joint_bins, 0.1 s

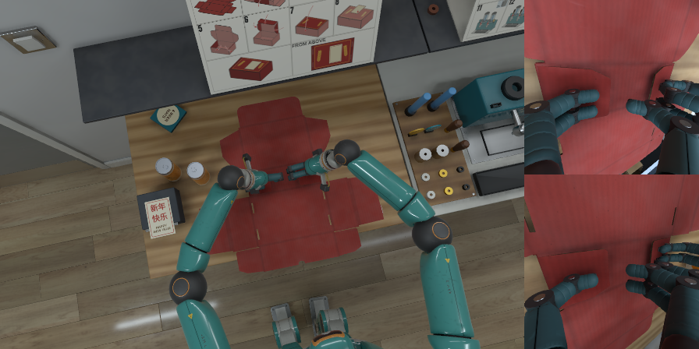R joints 92 36 -64 54 103 -69 -60, 634 -36 26, 0 49 -87, -1 87 49, 34, tips 0 -26 130, 12 25 131, -12 25 131. L joints 89 39 -59 59 -82 71 -58, 630 60 23, 1 -48 -88, 0 -88 48, 34, tips 0 27 130, 12 -23 131, -12 -26 130. Torso joints 425. Base. Camera 449 119 1193, 18 -3 -98, -20 -98 0

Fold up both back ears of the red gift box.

130 123 128 119 128 126 124 73 128 128 128 128 128 128 128 128 128 130 124 127 119 128 130 125 72 128 128 128 128 128 128 128 128 128 128 128 128 128
